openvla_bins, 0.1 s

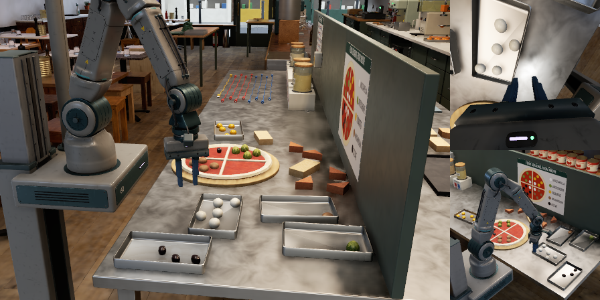R -100 82 1189, 1 94 34, -97 9 -23, 29. Base. Camera 564, 0 -94 -34

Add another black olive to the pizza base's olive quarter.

125 135 111 128 127 128 67 128 128 128
